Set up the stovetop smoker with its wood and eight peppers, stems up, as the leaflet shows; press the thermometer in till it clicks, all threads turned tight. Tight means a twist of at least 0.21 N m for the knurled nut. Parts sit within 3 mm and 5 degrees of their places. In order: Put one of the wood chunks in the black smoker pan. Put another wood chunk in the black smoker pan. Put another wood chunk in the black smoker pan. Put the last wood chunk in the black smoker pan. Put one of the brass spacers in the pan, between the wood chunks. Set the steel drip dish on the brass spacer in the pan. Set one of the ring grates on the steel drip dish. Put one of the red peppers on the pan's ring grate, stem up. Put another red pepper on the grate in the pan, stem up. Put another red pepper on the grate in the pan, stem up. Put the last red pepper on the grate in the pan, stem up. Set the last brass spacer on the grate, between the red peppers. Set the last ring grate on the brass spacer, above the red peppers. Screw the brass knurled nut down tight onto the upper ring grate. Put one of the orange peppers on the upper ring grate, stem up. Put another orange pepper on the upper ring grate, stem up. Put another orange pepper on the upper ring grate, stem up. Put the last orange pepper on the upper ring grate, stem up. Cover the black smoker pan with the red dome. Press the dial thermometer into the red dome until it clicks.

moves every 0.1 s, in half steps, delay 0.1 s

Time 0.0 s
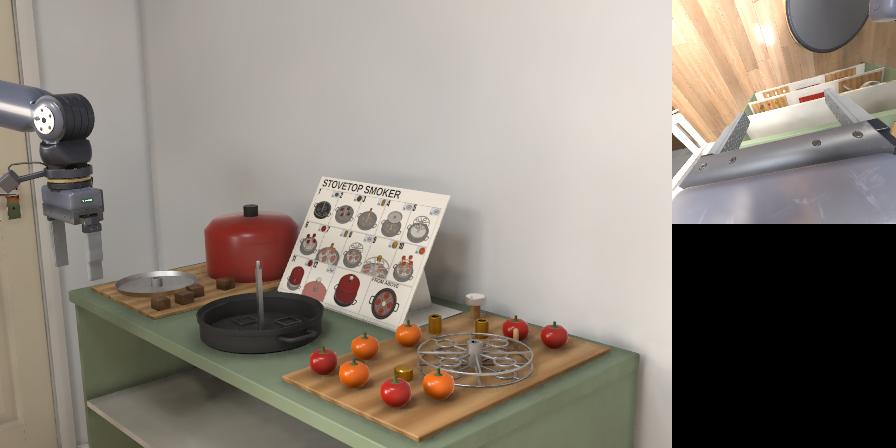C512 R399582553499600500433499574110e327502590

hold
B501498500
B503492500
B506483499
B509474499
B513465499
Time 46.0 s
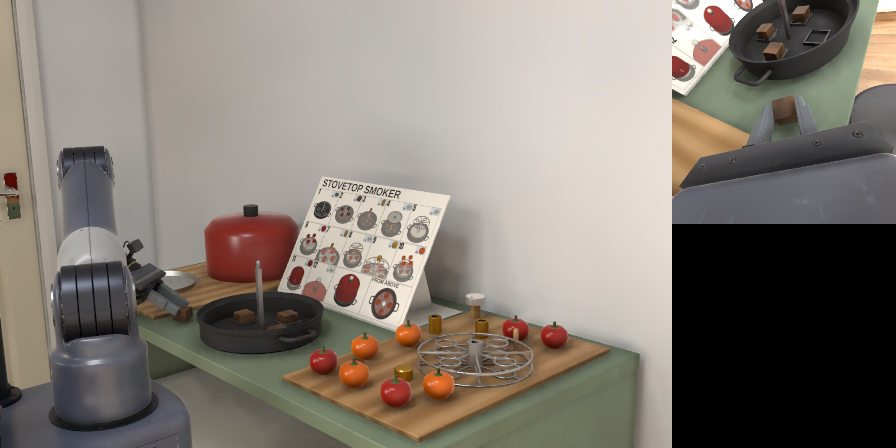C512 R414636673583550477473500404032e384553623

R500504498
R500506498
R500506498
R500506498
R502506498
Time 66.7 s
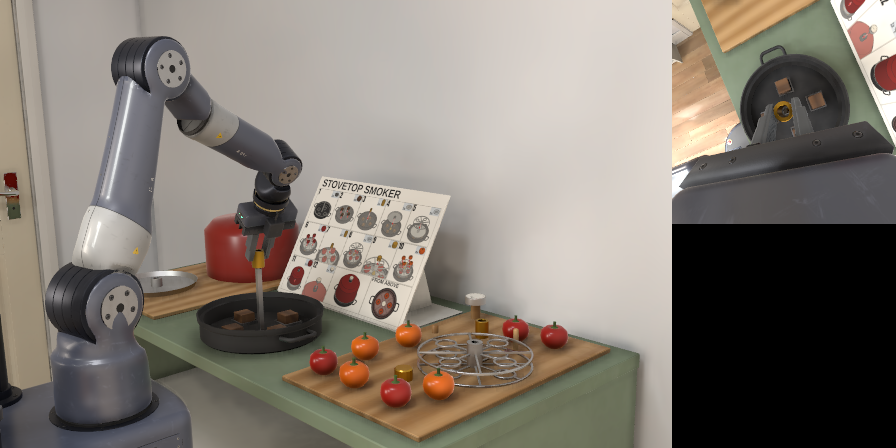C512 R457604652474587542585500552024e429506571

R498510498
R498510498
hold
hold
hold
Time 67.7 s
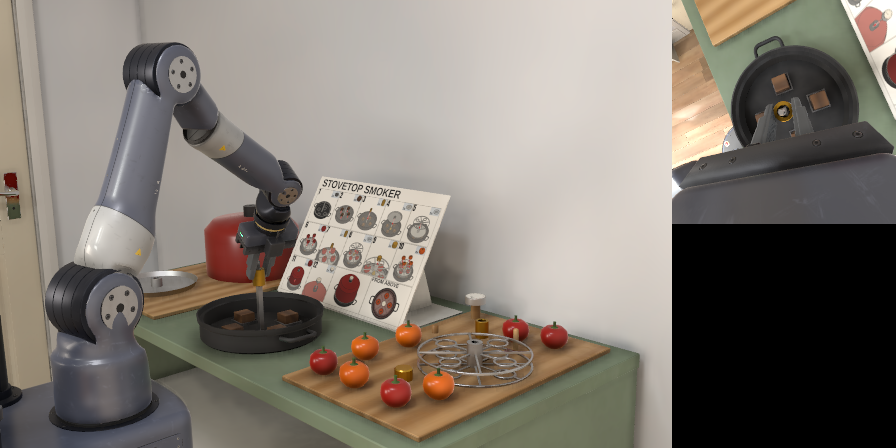C512 R457616652474586543585500552024e434509577

R502558498
R500558500
R500556500
R500550500
R500548500
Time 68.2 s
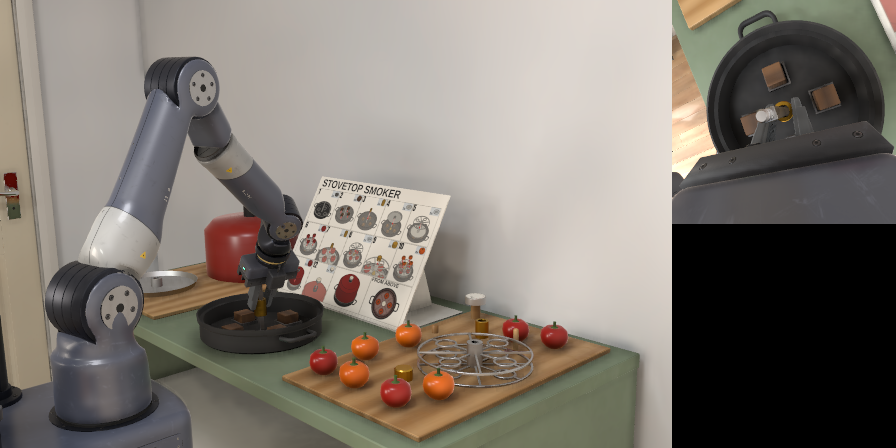C512 R457633652474587543585500552024e440515585

R500534500
R500520500
R500508500
R500502500500500500514
hold
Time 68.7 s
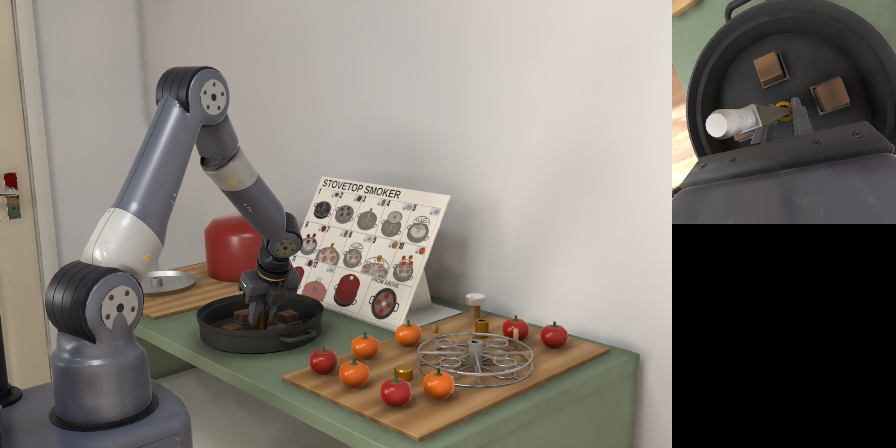C512 R457637652474587543585500552025e442518587

hold
R500498498
hold
hold
R500484498
R500464498
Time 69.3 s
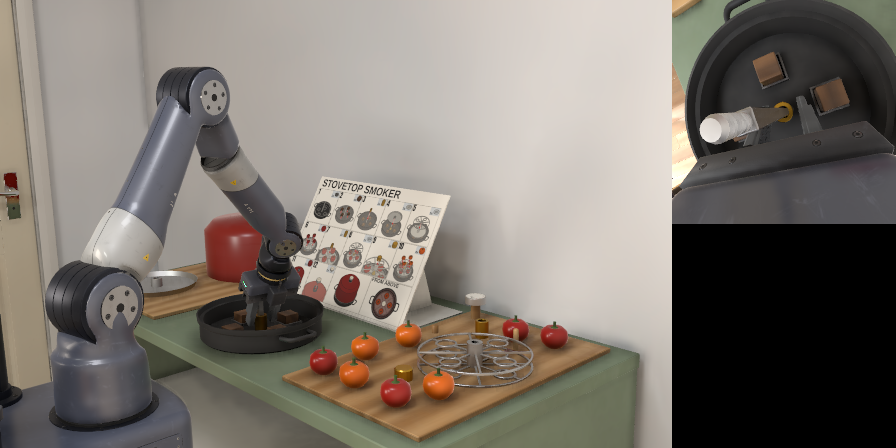C512 R457635652474587543585500552038e442518587

R498440496
R498420496
R500394498
R500378498
R498378498
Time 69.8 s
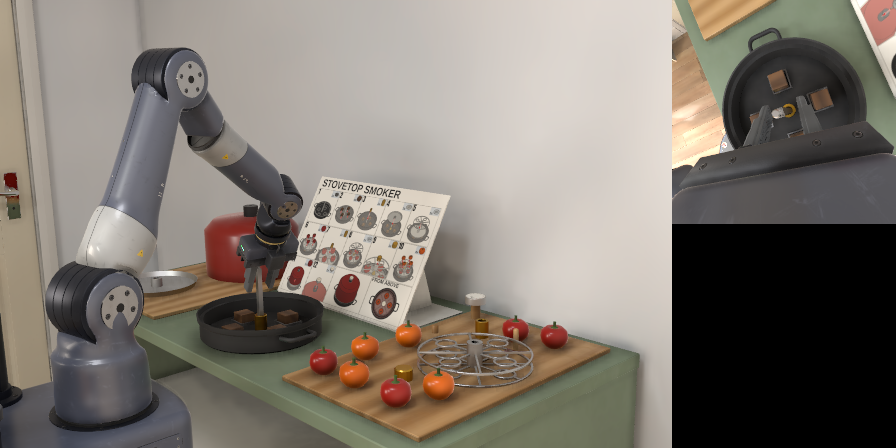C512 R457609652474587543585500552038e432508575

R491390505500500500504
R471410530
R449432556500502500500
R431454578500506502500
R419470591502506502500
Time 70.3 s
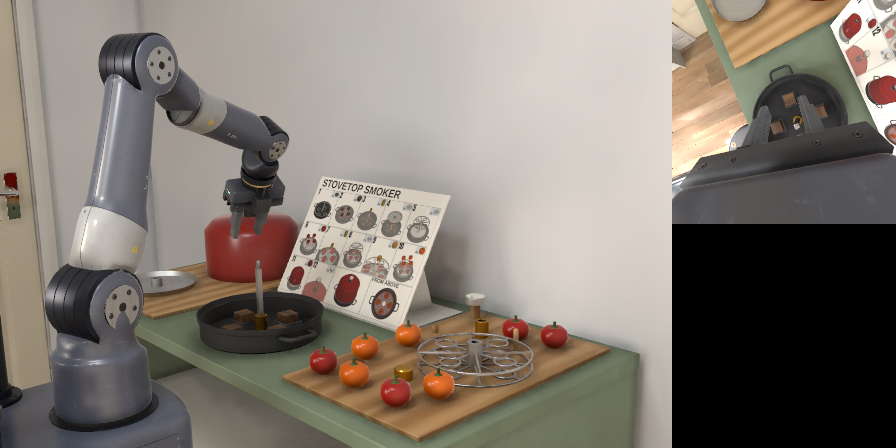C512 R447590663475587543586500550042e424505571

R417484595502506500500
R415490597502506500505
R415496595502506502500
R415498597502506502500
R415500597502506500500
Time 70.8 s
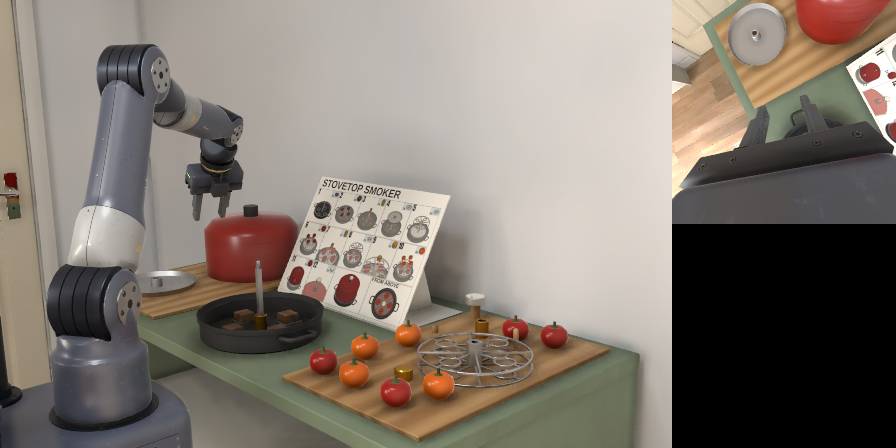C512 R424588690477587544589500546047e419510586

R417500595502506500500
R417502595502506502500
R419504593504506502503
R424512589504504500500
R424522585502504500500
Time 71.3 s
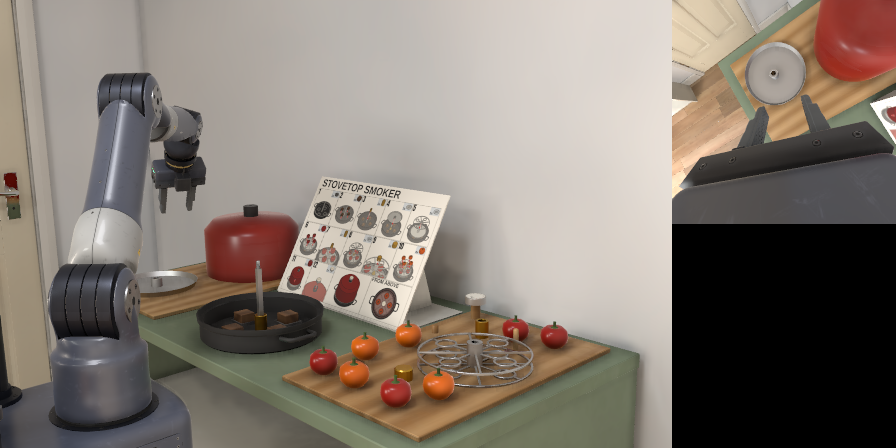C512 R400590718479586546591500541050e411524605

R430538580502506500500
R439550571
R453566556502504500500
R464580541
R478588526
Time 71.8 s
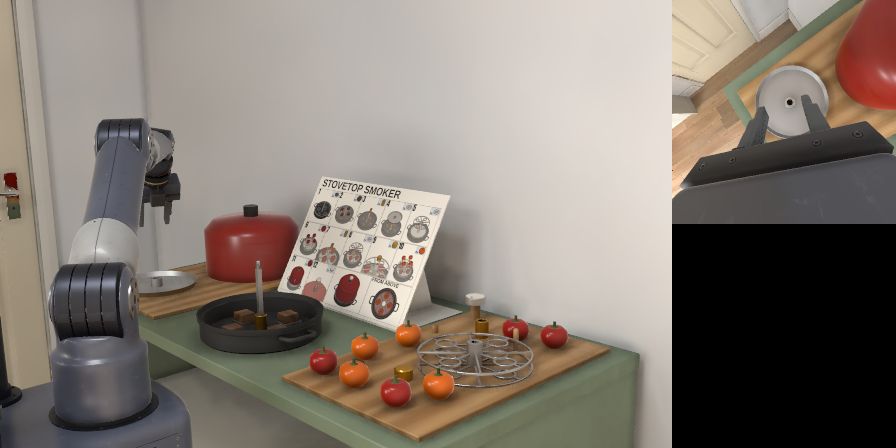C512 R386608735481586547593500537050e403544622

R489590513
R498586504
R500582498
R502562498
R500540498
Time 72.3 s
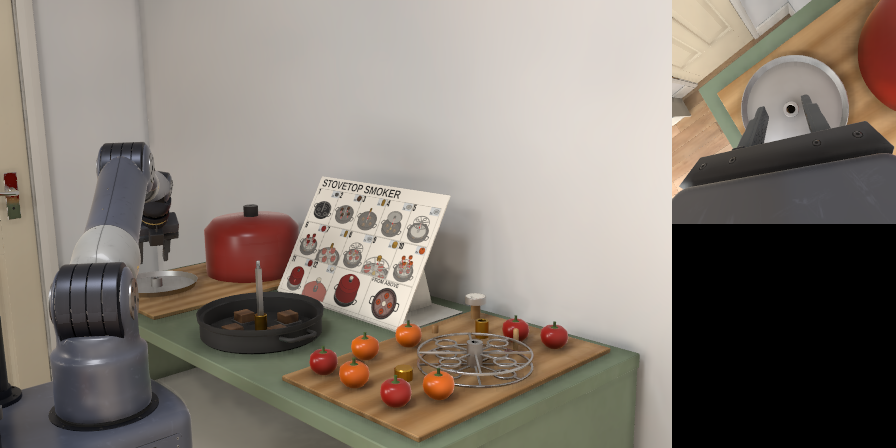C512 R385628736481586548593500537050e402553627

R500516498
R500504496
hold
hold
R500498498
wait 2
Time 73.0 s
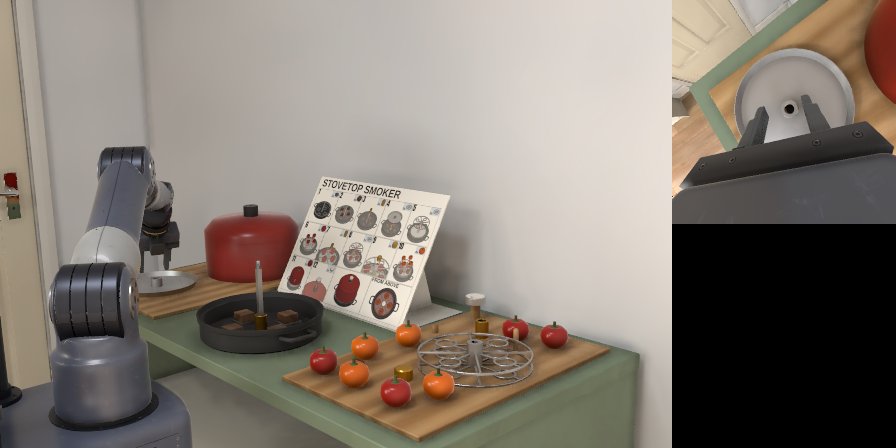C512 R385630736481586548593500537050e402554627

R504518500
R508536501
R506540501
R502528498
R500516498
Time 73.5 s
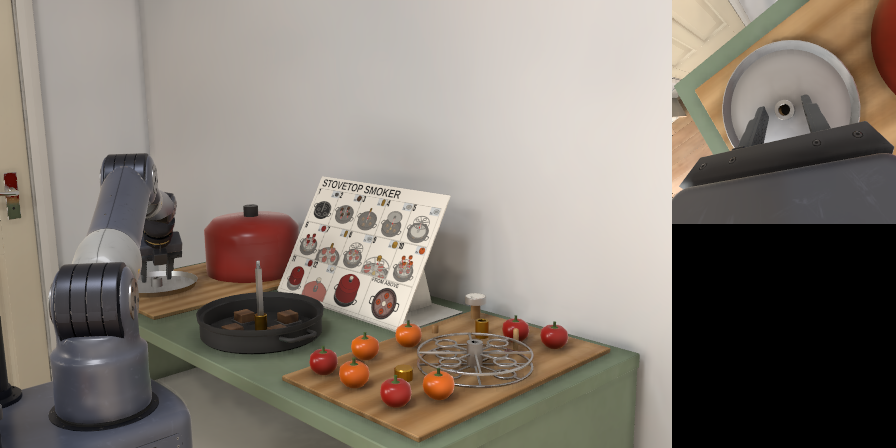C512 R386638736481586548593500537050e402558629

hold
R500498498
R500498498500500500467
hold
hold
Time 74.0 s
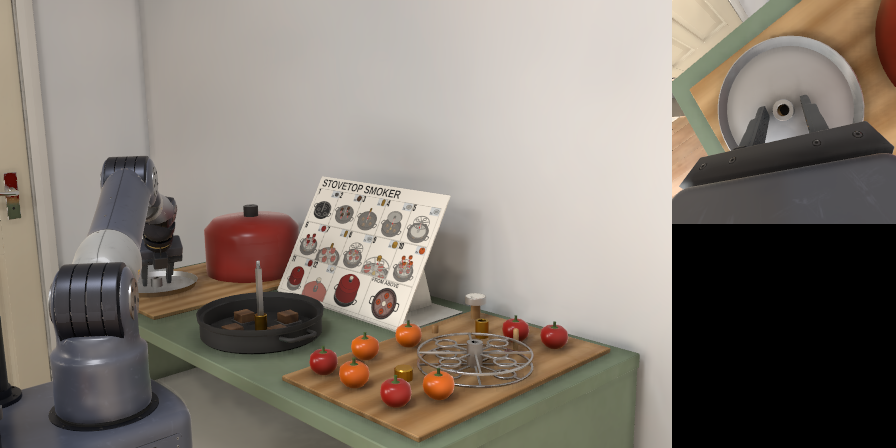C512 R386639736481586548593500537038e402559629

hold
hold
hold
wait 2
R500482496
R501464494
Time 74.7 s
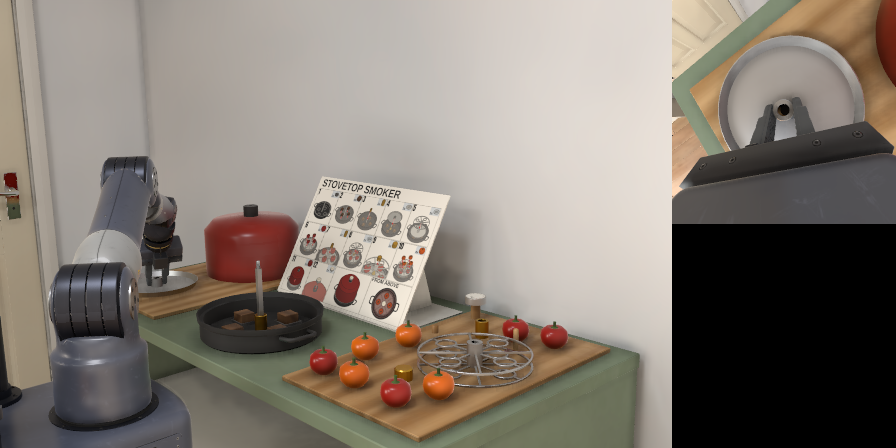C512 R386638736481586547593500537026e403558629

R509438487
R523422472
R545416448502498502500
R561424427500494500500
R572436414500494500500
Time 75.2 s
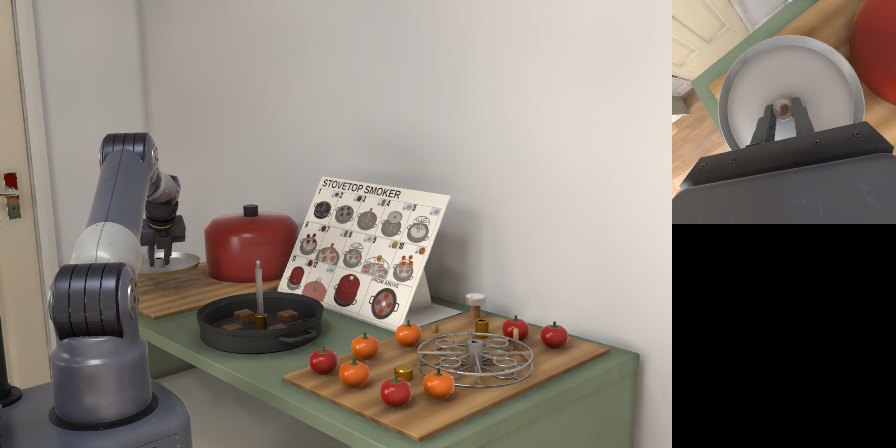C512 R395620726480586548592500539026e407539619

R577446409500494500500
R579454405500494500500
R579460405
R581462405500496500500
R581464405498494500500
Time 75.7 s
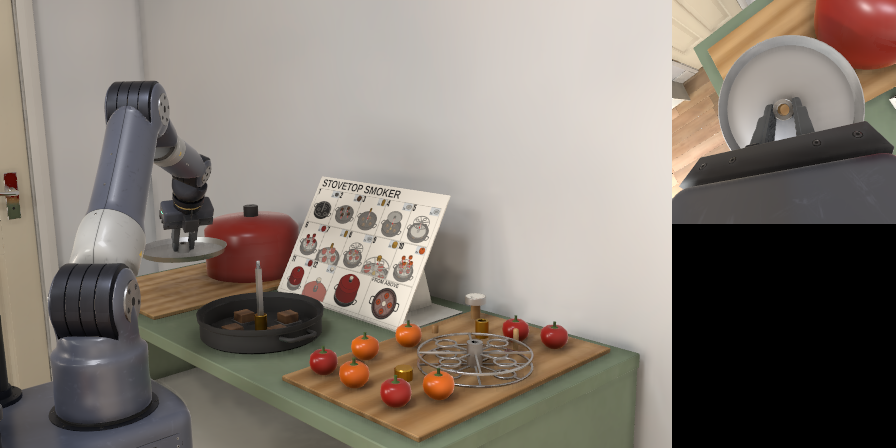C512 R414609704478585547590500543026e417519599

R581464405498494500500
R581462403500494500500
R581462403500494498500
R581464403500494498500
R581464403498494500500
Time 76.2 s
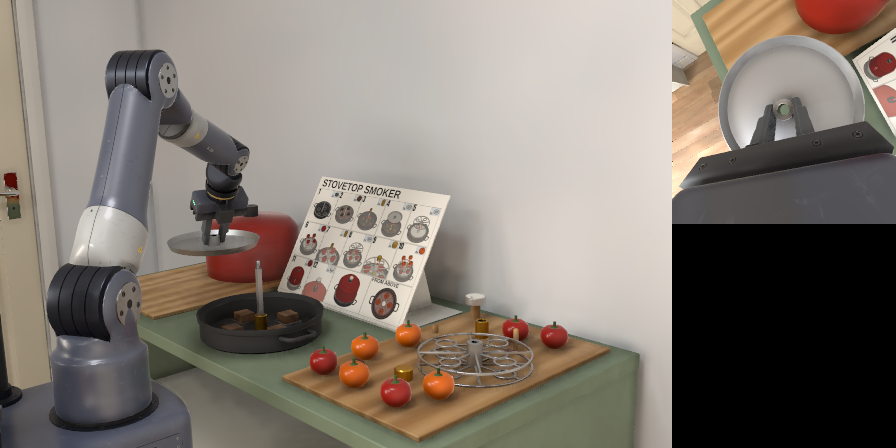C512 R435600678475586546588500548026e423508580

R581466403498494500500
R579472409500494500500
R572482416500496500500
R554504437
R532524461500498500500
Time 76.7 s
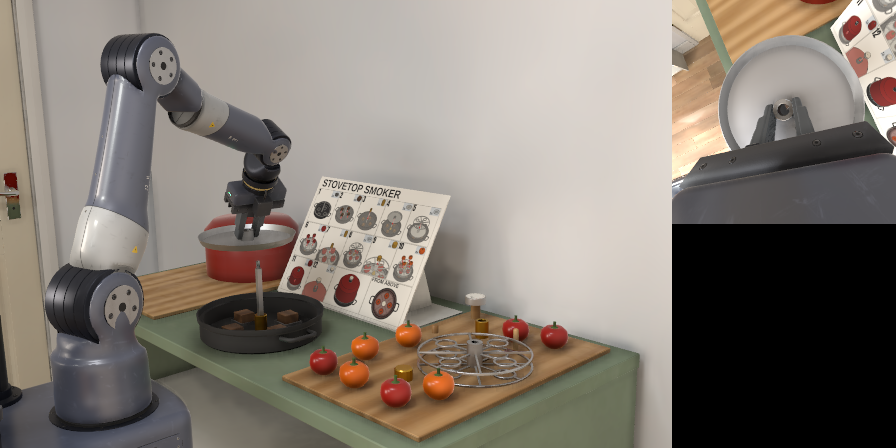C512 R455593655473585545586500552026e426505568

R516532481
R507528493
R502516498
R500504498
hold
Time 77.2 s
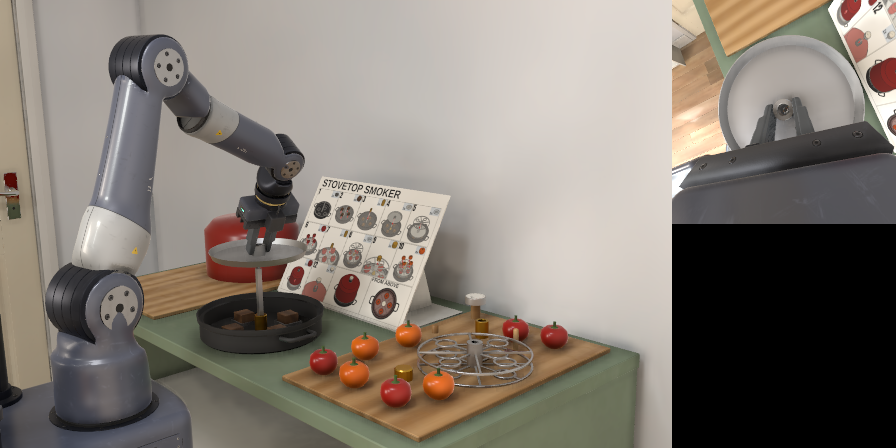C512 R458600652473586544585500552026e429506570

hold
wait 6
R498500496
R496504496
R498508496
R498510498
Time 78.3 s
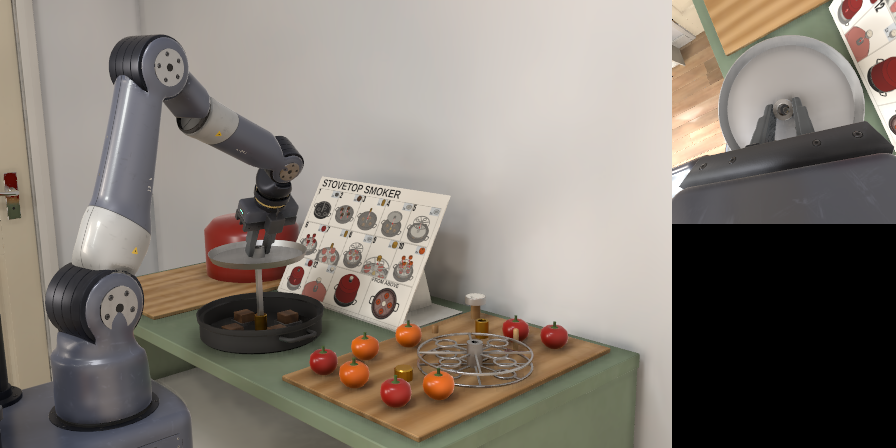C512 R457601651473586544585500552026e429506570

R500508498500500500500
R500508498
R500508496
R500508498
R500508498
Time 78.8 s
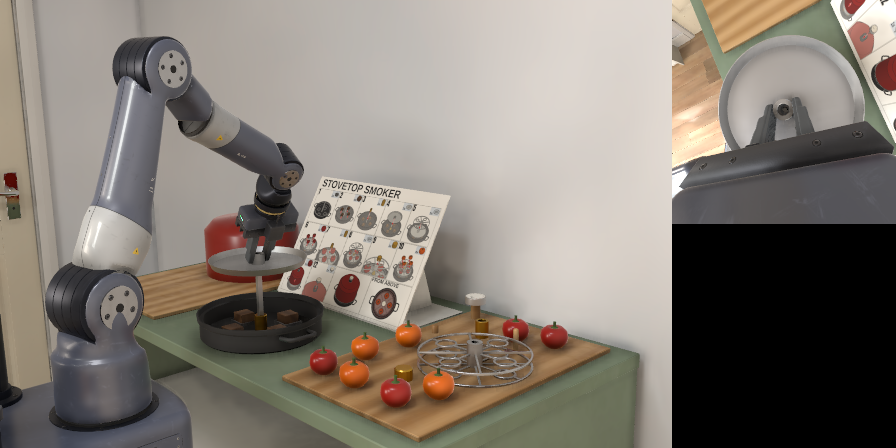C512 R457605651473586544585500552026e430506571

R500508498
R500508498
R500508498
R498508496
R500506498
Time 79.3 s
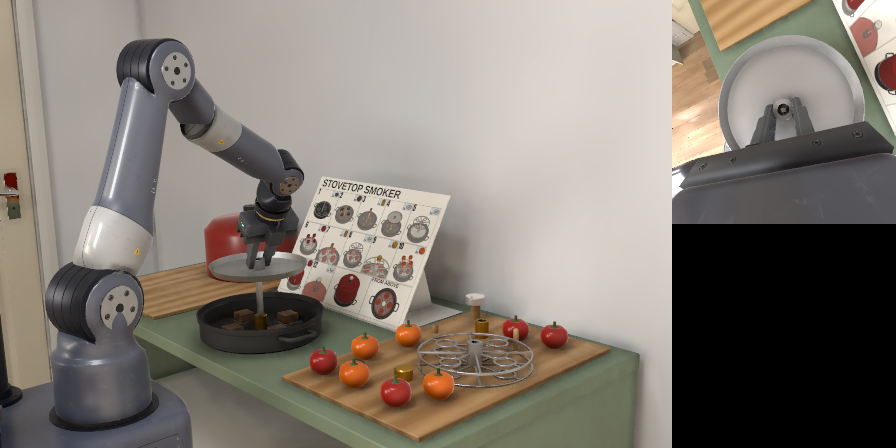C512 R457608651473586544585500552026e431507572

R500502498
hold
hold
R500512498
R500528498
R500544498
